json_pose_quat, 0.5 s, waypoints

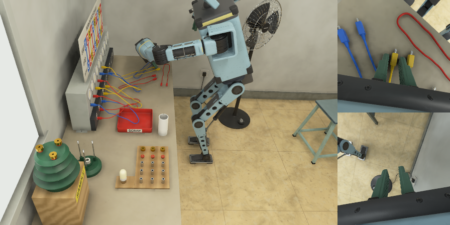R 108 -552 102, 22 12 -97, 49 -87 1, 22. L 420 -70 18, -44 -24 -87, -49 87 1, 22. Base. Camera 387 1773 1117, -4 -77 -64, -100 0 6
{"right": {"position": [0.108, -0.552, 0.102], "rotation": [0.029, -0.960, -0.253, -0.121], "gripper": 0.022}, "left": {"position": [0.420, -0.070, 0.018], "rotation": [0.252, 0.249, -0.933, 0.061], "gripper": 0.022}, "base": [0.000, 0.000, 0.000]}

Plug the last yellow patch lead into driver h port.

{"left": {"gripper": 0.000}}
